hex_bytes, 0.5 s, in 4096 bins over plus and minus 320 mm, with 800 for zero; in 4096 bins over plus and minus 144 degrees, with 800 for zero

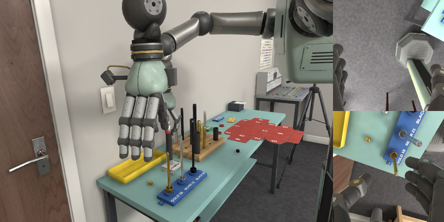R -19 284 800, 0 100 1, 97 1 -22, 51, tips 0 -35 145, 23 33 147, 0 33 146, -23 34 147. L -36 157 407, 0 100 0, 32 0 95, 126, tips 0 76 145, 23 -74 147, 0 -74 147, -23 -74 147. Base. Camera 524, -1 26 97, 100 4 0

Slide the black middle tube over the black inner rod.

B9F7F871F8008008009A48008008008008008008008008008008008008008057FE800800800000800800800800800800800800800800800800800800800
